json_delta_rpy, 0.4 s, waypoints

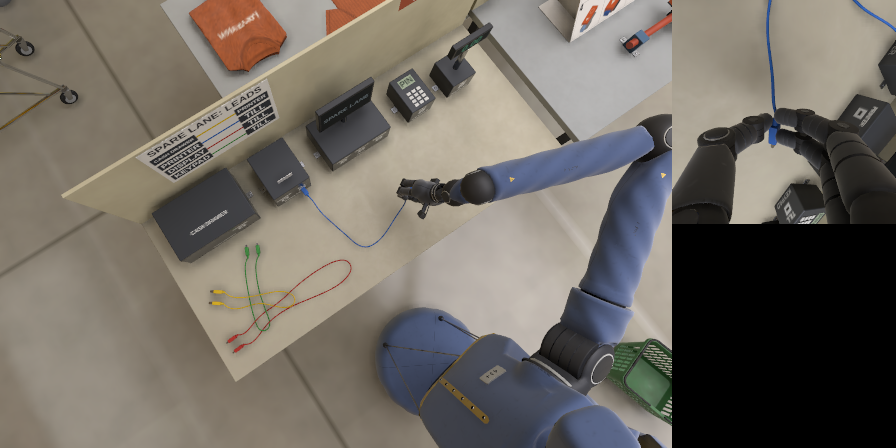R 690 -310 100, 41 9 -91, 84 35 41, 2, tips 0 -26 180, 15 -3 166, -15 0 169. Base. Camera 633 99 1339, 12 -12 -99, -69 -72 1

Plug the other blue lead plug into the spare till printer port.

{"arm": {"position": {"x": 56.2, "y": 32.7, "z": -3.1}, "rotation": {"roll": 9.1, "pitch": -17.0, "yaw": 19.0}, "grip": 0.00, "thumb": {"thumb_x": 0.0, "thumb_y": 16.0, "thumb_z": -4.8}, "index": {"index_x": 0.0, "index_y": -4.2, "index_z": -2.4}, "middle": {"middle_x": 0.0, "middle_y": -15.3, "middle_z": -9.1}}, "base": {"forward": 0.1, "left": 0.1, "turn_left": 0.0}}
